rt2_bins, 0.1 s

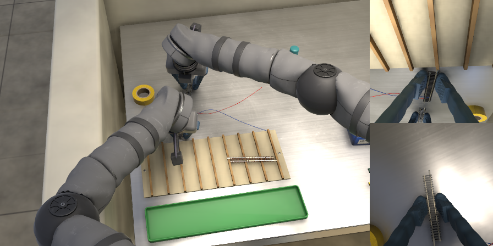R 773 -108 22, 29 -24 -93, -62 -78 0, 14. L 642 2 19, 34 -27 -90, 63 78 0, 14. Camera 38 333 956, 53 -30 -79, -52 -85 -2

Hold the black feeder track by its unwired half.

0 129 130 128 128 128 128 240 128 128 128 127 126 128 240
